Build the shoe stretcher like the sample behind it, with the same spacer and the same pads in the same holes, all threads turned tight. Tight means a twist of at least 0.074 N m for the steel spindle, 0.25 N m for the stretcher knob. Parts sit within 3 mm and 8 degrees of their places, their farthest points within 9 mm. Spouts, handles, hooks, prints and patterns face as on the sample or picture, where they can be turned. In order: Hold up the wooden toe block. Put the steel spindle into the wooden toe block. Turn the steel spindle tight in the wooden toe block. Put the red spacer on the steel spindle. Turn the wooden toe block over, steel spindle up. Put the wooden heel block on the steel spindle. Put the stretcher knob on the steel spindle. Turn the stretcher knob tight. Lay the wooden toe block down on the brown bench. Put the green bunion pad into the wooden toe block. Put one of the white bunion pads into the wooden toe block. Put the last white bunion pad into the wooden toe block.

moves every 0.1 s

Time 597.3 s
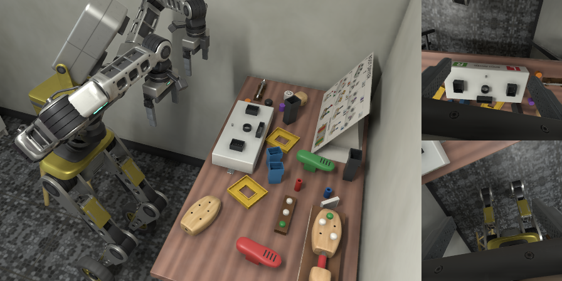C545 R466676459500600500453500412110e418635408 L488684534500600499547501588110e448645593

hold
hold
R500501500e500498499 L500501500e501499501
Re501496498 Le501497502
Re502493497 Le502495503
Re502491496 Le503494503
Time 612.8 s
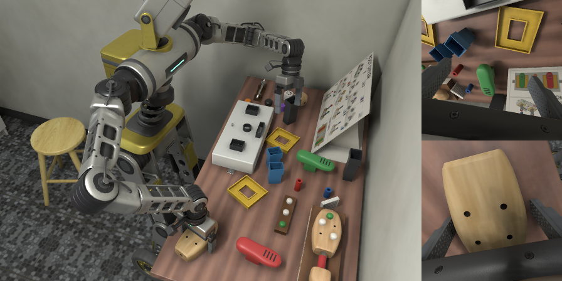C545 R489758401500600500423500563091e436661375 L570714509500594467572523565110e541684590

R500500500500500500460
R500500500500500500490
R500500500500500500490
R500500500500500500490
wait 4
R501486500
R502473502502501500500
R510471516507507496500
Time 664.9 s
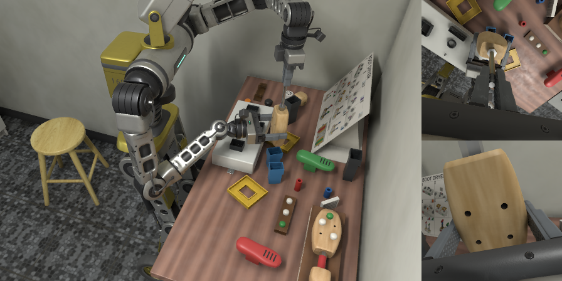C545 R562708480600500508508500400083e452727433 L557663479500600500503500400009e545624548

L500500500500538500500
L500500500500530500500
L500500500500514500500
hold
hold
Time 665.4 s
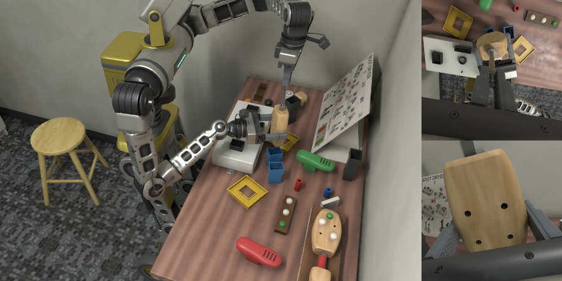C545 R562708480600500508508500400083e452727433 L557663479500600500463500407009e546625548

L499500500500517500500
L500500500500533500500e501503500
L500500500500538500500
L500499501500538500500
L499500500500539500500
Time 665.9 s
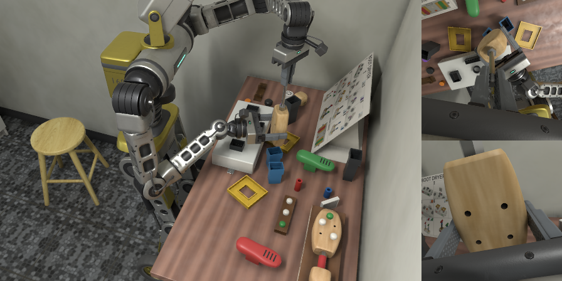C545 R562708480600500507507500400083e452727434 L557663479500600500421500438009e546627548

L499500500500537500500e501503499
L499500500500524500500
hold
L500500500
hold
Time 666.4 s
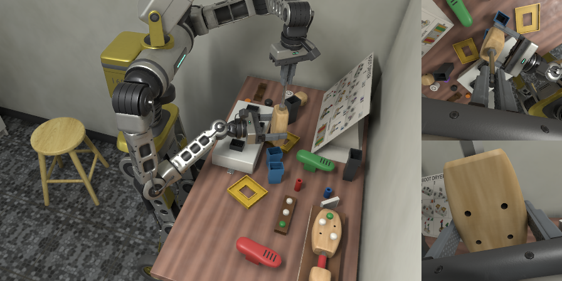C545 R562708480600500508508499400083e452727434 L557663479500600500405500469009e547628548

B500500499
B500500491
B500500477
B500500462
R499499499 L499500498 B500500448
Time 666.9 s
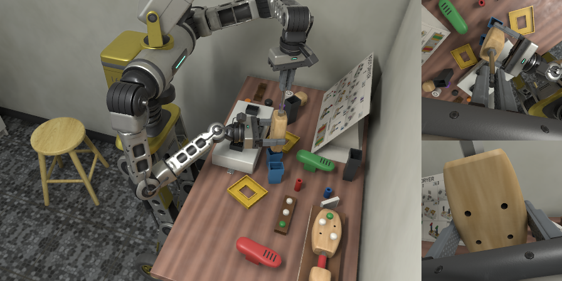C545 R560708470600500499499499400083e447727434 L555663470500600500403500477009e549628541

R499499499 B500500438
B500500433
R500499500 B500500432
B500500434
B500500441
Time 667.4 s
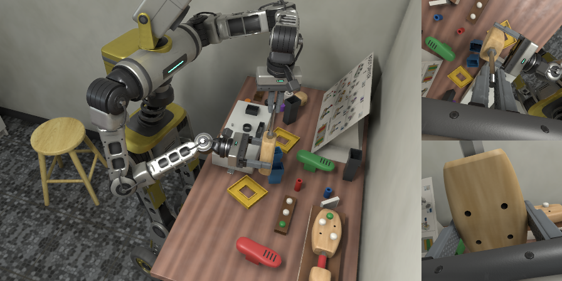C545 R548708444597500474474500403083e430727436 L543663444500600500400500502009e555628515

B500500452
B500500466
R501499501500499500500 B500500482
L501500501
R501499502
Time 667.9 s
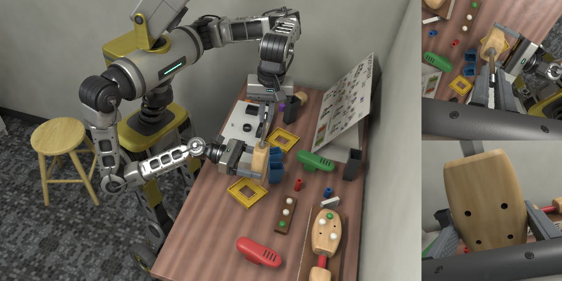C545 R542708435594500466466499406083e422727439 L537663437500600500401500511009e556628503

hold
hold
hold
R500499500 L500500500500500500519
hold
hold
